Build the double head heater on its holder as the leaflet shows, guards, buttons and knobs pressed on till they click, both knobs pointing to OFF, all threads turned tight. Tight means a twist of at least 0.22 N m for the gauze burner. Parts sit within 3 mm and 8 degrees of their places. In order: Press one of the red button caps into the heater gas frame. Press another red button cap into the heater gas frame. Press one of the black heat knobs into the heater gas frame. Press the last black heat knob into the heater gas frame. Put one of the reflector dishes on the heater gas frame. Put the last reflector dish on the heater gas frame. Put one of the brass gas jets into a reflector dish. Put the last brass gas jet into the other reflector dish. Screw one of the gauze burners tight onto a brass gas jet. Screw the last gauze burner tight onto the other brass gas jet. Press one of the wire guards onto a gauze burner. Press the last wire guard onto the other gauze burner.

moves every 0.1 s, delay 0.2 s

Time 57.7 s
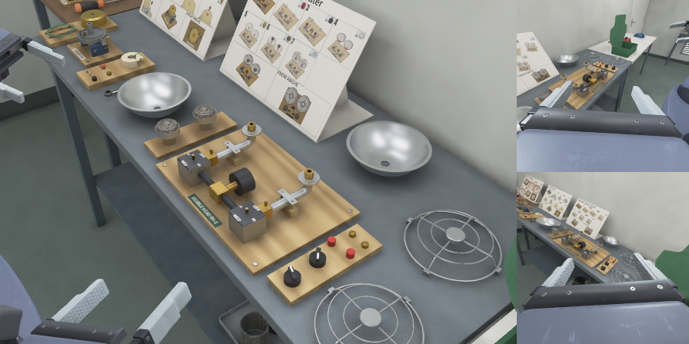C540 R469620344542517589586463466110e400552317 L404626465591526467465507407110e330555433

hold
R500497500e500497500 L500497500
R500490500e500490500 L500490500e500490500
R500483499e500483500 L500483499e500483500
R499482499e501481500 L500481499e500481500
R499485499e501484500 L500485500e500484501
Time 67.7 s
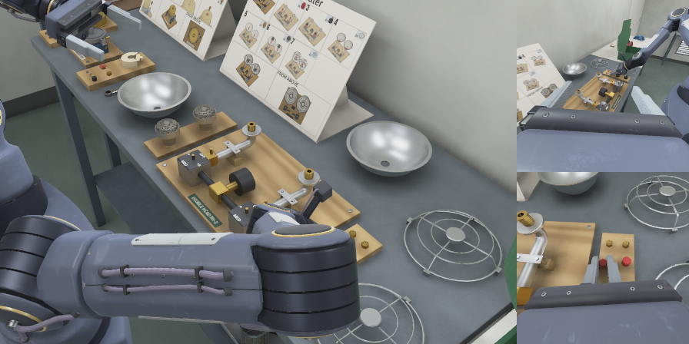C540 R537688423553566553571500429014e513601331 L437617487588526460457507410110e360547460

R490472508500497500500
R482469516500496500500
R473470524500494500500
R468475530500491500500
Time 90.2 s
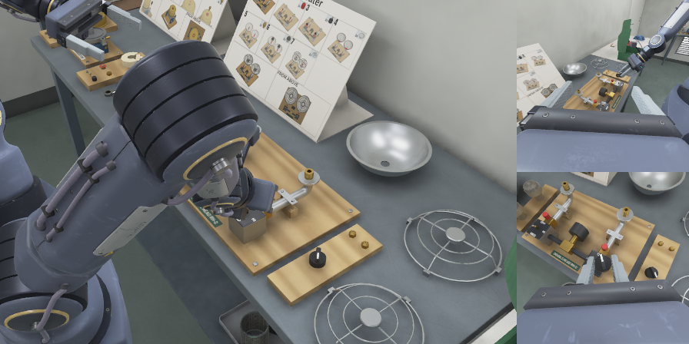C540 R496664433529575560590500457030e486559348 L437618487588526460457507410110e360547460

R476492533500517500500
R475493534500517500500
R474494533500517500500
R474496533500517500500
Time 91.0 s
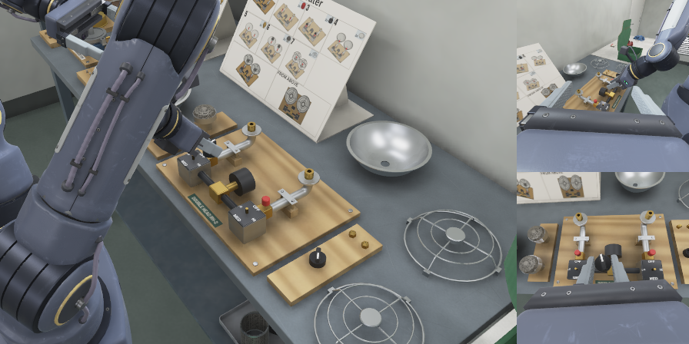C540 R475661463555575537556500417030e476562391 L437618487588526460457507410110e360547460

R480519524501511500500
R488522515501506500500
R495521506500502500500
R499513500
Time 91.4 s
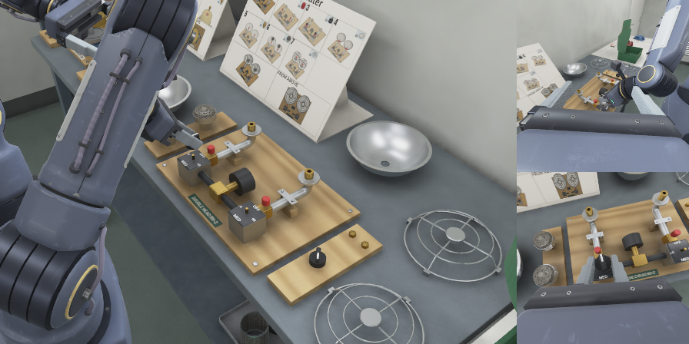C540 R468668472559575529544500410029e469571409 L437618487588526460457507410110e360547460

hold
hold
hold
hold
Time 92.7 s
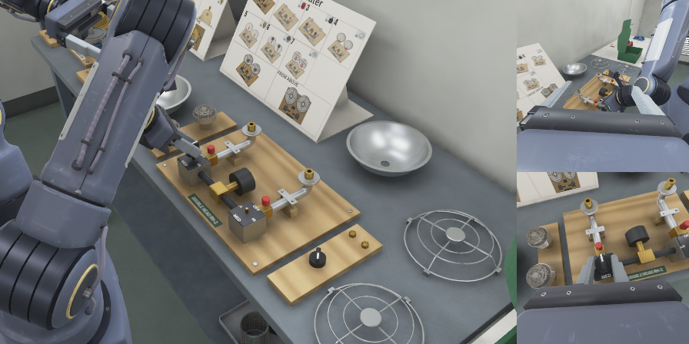C540 R469672472560575528543500410029e468574411 L437618487588526460457507410110e360547460

R499503499
R500503498
hold
hold
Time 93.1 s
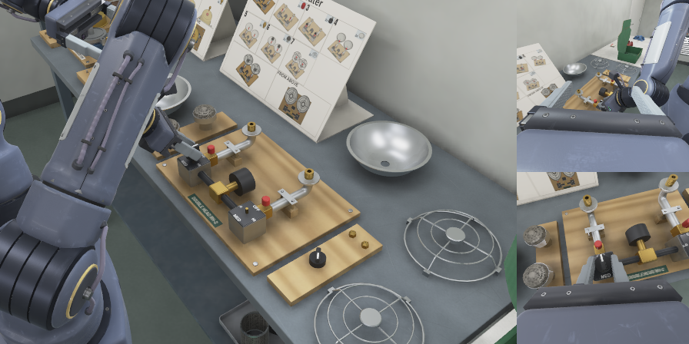C540 R469674472560575528543500410029e468575412 L437618487588526460457507410110e360547460

hold
R500503499
R500507499
R500509499
R500510498
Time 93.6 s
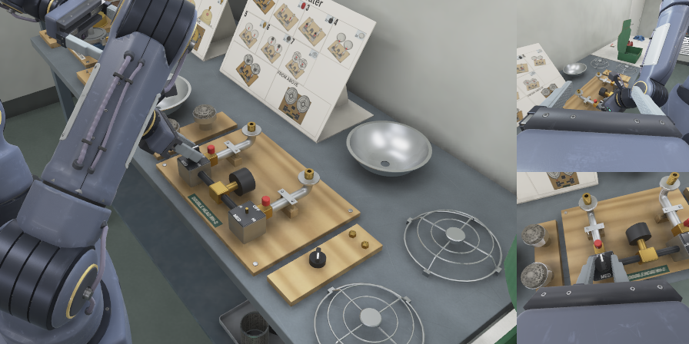C540 R469676472560575528543500410029e468576413 L437617487588526460457507410110e360547460

hold
hold
R500509498
hold
hold
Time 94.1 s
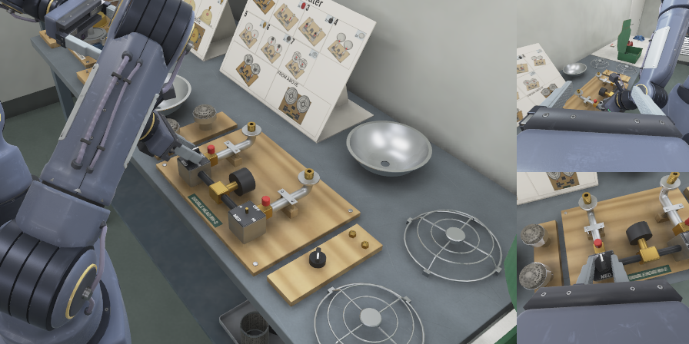C540 R469676472561574529543500410029e468576414 L437618487588526460457507410110e360547460

R500504498
R500499498
R500498498
hold
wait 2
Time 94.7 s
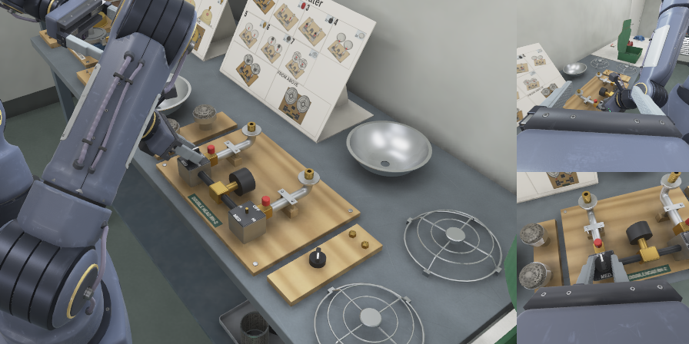C540 R469676472560575528543500410029e468576413 L437618487588526460457507410110e360547460

R500498498500500500515
hold
hold
hold
hold
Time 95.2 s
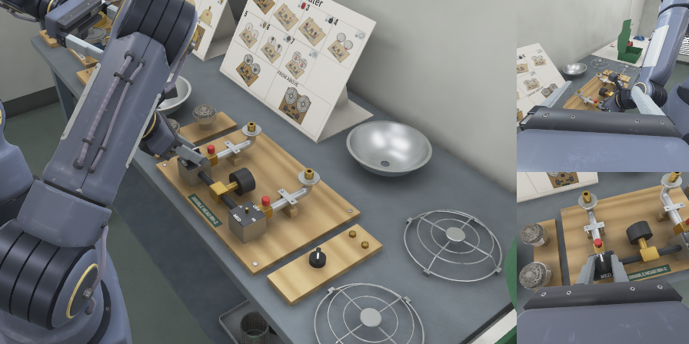C540 R469676472560575528543500410042e468575413 L437617487588526460457507410110e360547460

hold
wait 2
R498490498
R497479497
R499469492500501500500
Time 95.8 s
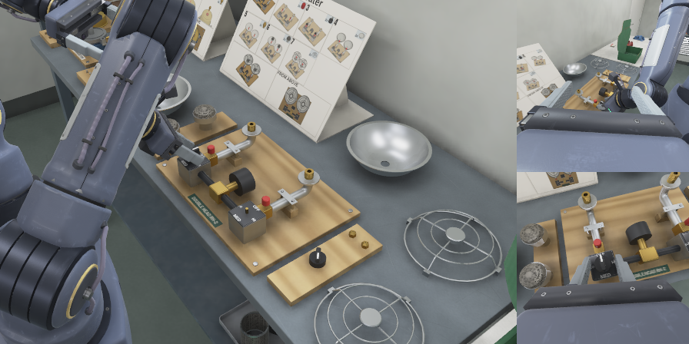C540 R469675472559575528543500410044e468574412 L437618487588526460457507410110e360547460

R504465486500504500500e505481478
R517472477500509499500
R529482468500514499500
R535490464500517499500
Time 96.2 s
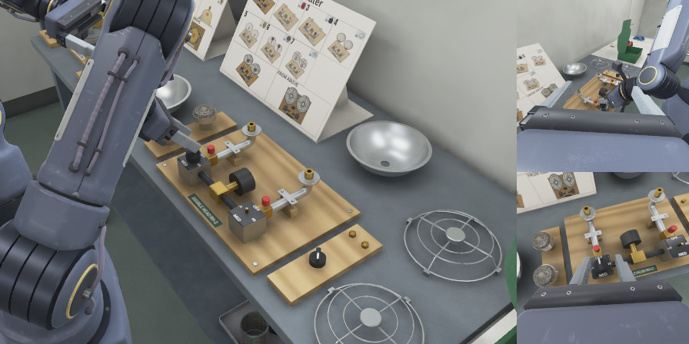C540 R471661466562575525537500407044e470567403 L437617487588526460457507410110e360547460

R535496464500518499500
R536501464500518499500
R536503464500518499500
R536504465500518499500
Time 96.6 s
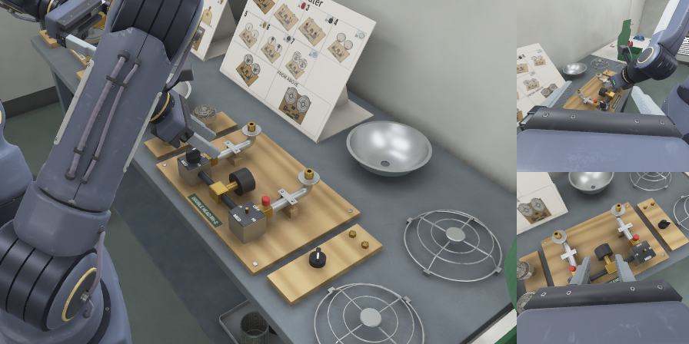C540 R484659453566574510515500401044e474563395 L437618487588526460457507410110e360547460

R535505466500517499500
R535508465500517499500
R535509466500518499500e516506490
R533510467500518499500
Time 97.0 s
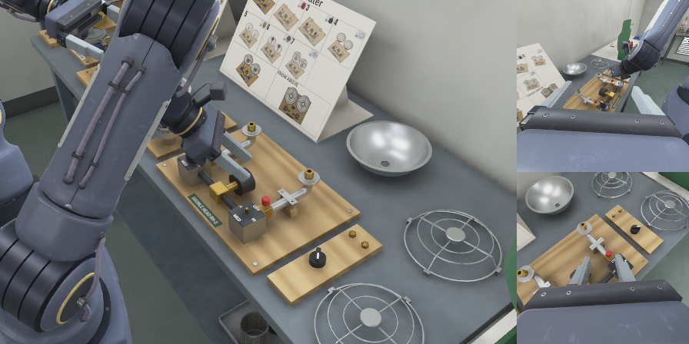C540 R500661438567573492488500401044e479563389 L437618487588526460457507410110e360547460

R533513467500517499500
R532515468500517499500
R531518469500517499500
R528522473500515499500
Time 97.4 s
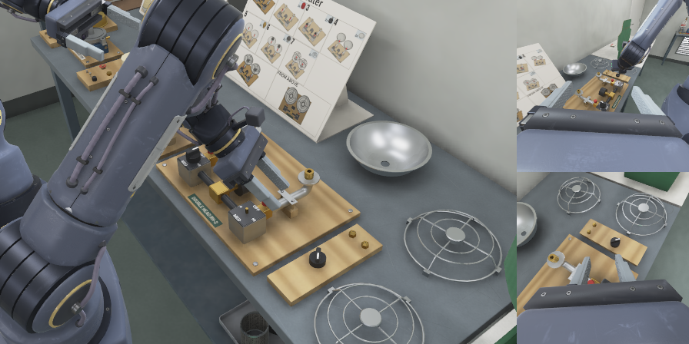C540 R515667423564573474462500407044e486567386 L437617487588526460457507410110e360547460

R524525477500512500500
R515524484500507500500
R508520492
R503512497
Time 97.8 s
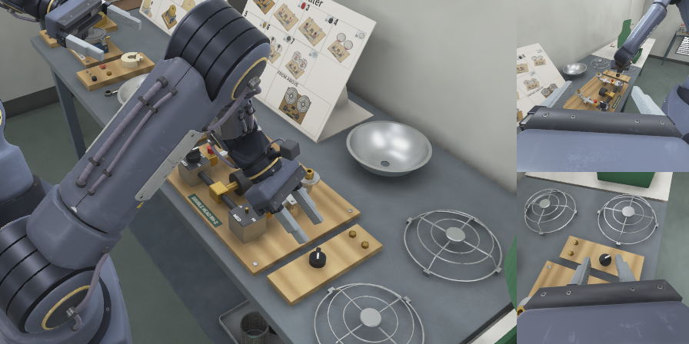C540 R527677412557572461444500417044e493573387 L437618487588526460457507410110e360547460

hold
hold
hold
hold
R501506498
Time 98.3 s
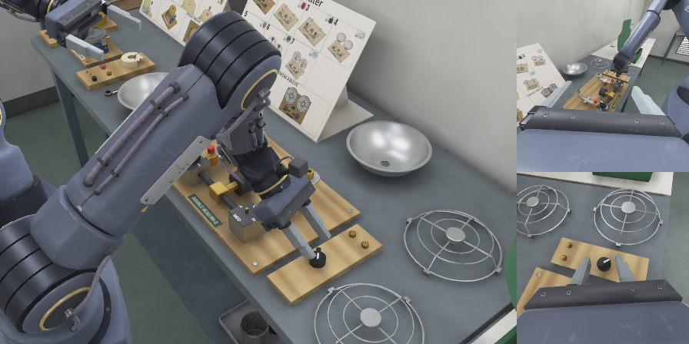C540 R528681411557572461443500418044e494575388 L437617487588526460457507410110e360547460

R502513497
R502515496
R502514497
R501508498
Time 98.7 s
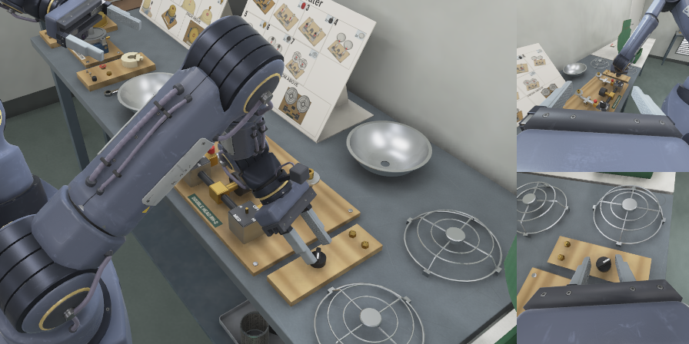C540 R529686410557572461443500418044e495578390 L437618487588526460457507410110e360547460

R500503499
hold
R500499499500500500460
R500499499500501500460
R499499499500501500460
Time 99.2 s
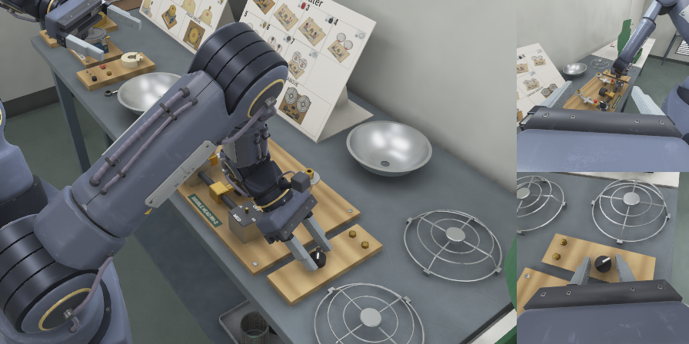C540 R529688410557572461443500418044e496580391 L437617487588526460457507410110e360547460

R499500499
hold
R500499499500500500469
hold
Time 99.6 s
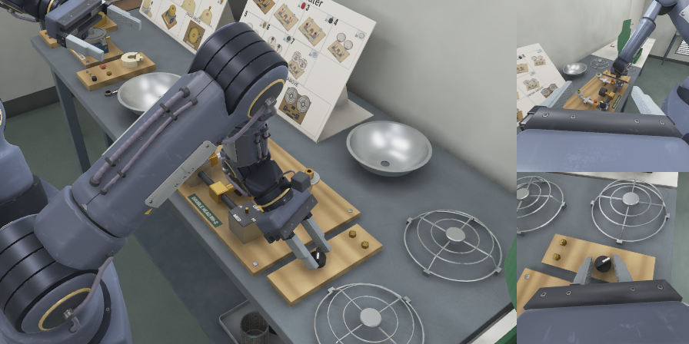C540 R529688410557572460443500418030e496580391 L437617487588526460457507410110e360547460

hold
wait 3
R502491498500498499500
R504483498500496500500
R503482499500492500500
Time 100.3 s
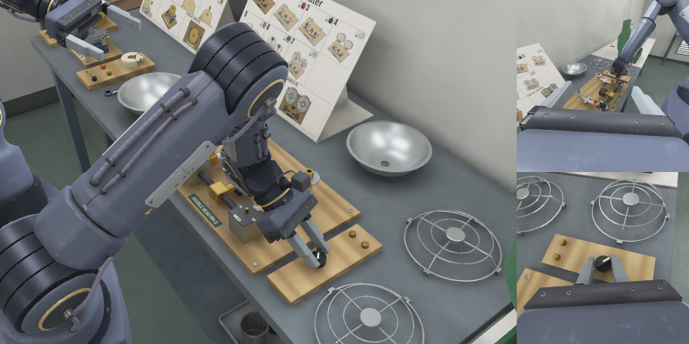C540 R529688410557572460443500418030e496579390 L437618487588526460457507410110e360547460

R502485500500487500500
R499488502500484500500
R497489503500483500500
R496491505500482500500
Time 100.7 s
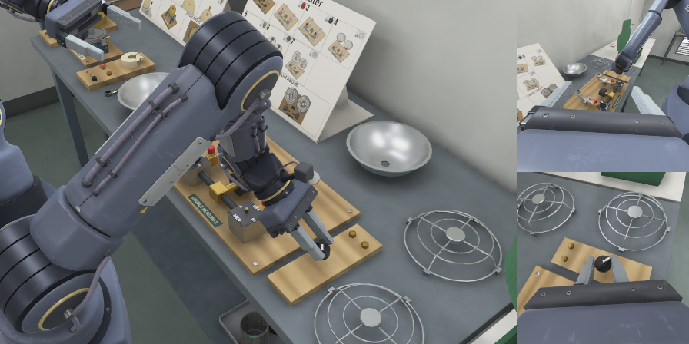C540 R531680410562572469456500410030e493572384 L437618487588526460457507410110e360547460

R494492506500482500500
R493493505500482500500
R493493506500482500500
R493494506500482500500
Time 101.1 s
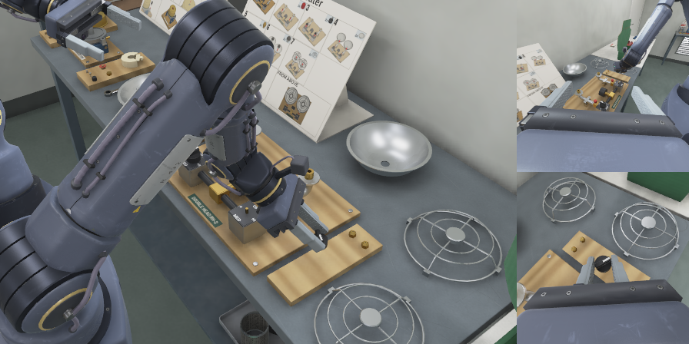C540 R529677413568572487482500402030e490567379 L437618487588526460457507410110e360547460

R492494506500482500500
R491494506500482500500
R491495506500482500500
R491495506500483500500
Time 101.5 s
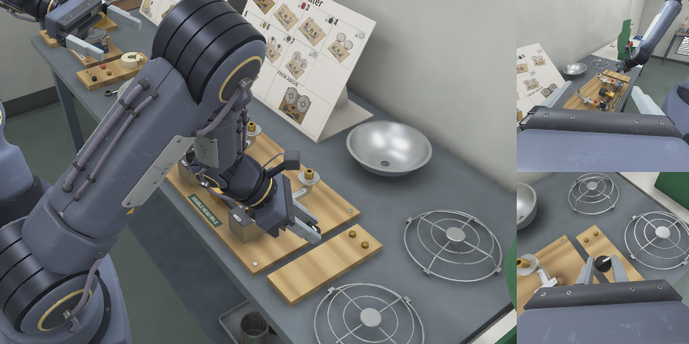C540 R526674416569572506510499400030e489564373 L437617487588526460457507410110e360547460

R491494506501483500500
R490495506500482500500
R490495506500482500500
R490495506500482501500
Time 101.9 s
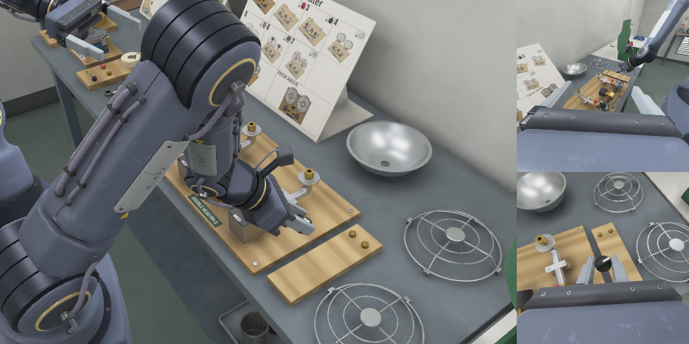C540 R522672419565572525536499407030e488561367 L437618487588526460457507410110e360547460

R489495506500482501500
R489496506500482500500
R489496506501482500500
R489495506501482500500
